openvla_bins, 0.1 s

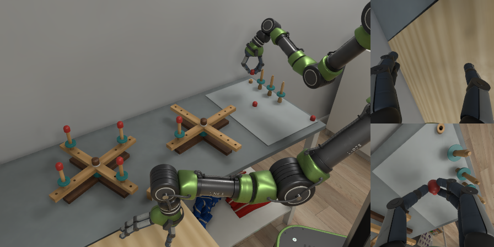R 339 -269 1772, 3 78 62, 99 -8 6, 14, tips 0 -15 143, 12 16 146, -12 16 146. L -113 335 1027, -53 70 48, 84 36 40, 126, tips 0 75 145, 12 -74 147, -12 -74 147. Base. Camera 1033, 1 -79 -62

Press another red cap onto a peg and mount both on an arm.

138 122 136 128 130 130 0 128 128 128 128 128 128 128 128 128 128 128 128 128 128 128 255 128 128 128 128 128 128 128 128 128 128 128 128
